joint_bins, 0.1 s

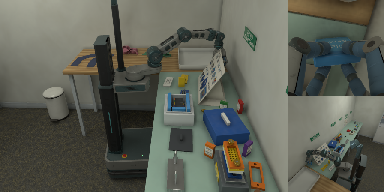R joints -15 6 52 53 -5 65 54, 769 147 939, 16 6 -99, 75 -65 8, 33, tips 0 -25 159, 27 0 159, 0 26 159, -27 0 159. Torso joints 592. Base. Camera 164 -1702 1789, -2 86 -52, 100 -1 -5

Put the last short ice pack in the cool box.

128 128 128 128 128 128 128 24 128 134 126 121 128 123 128 120 123 136 128 123 128 128 128 128
